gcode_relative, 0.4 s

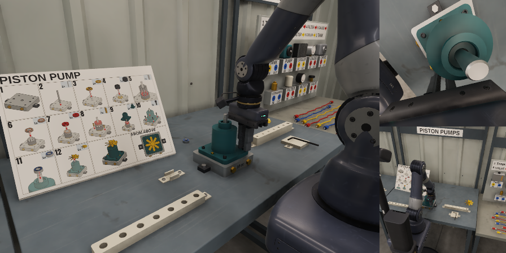R 364 -38 55, 0 0 -100, 99 -14 0, 13. Base. Camera -19 519 352, 70 -62 -34, -66 -75 1

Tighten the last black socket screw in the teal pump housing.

G91 G1 X-2.6 Y0.7 Z-0.3 A0.3 B-0.2 C-29.4 S0.0
